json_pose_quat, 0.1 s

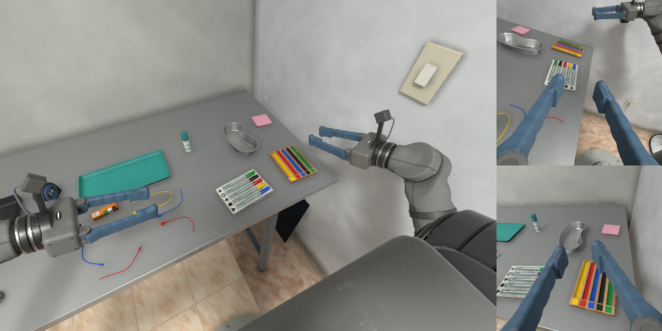R 440 -431 214, 92 28 -27, 31 -95 6, 36. L 413 58 225, 13 -94 -31, -98 -17 8, 44. Camera 91 -34 625, 60 -29 -74, -43 -90 0
{"right": {"position": [0.440, -0.431, 0.214], "rotation": [0.073, -0.785, -0.143, -0.599], "gripper": 0.036}, "left": {"position": [0.413, 0.058, 0.225], "rotation": [0.401, 0.633, -0.507, 0.427], "gripper": 0.044}}

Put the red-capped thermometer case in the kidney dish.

{"right": {"position": [0.453, -0.403, 0.188], "rotation": [0.100, -0.775, -0.246, -0.573]}, "left": {"position": [0.426, 0.023, 0.210], "rotation": [0.384, 0.632, -0.538, 0.404], "gripper": 0.004}}
